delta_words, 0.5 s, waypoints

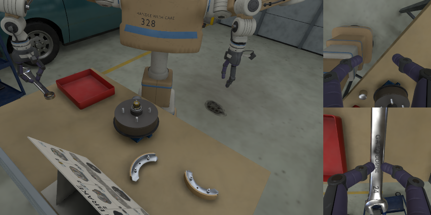R -508 539 760, 0 100 0, -68 0 -73, 9, tips 0 -12 144, 0 14 145. L 327 486 779, 0 100 0, 3 0 -100, 50, tips 0 34 145, 0 -33 146. Base. Camera 744, 5 65 76, 100 -8 0

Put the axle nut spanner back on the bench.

R down 132 close 9t500527484i500460473 L right 0 tipaway 0t500501500i500500500 B500500500
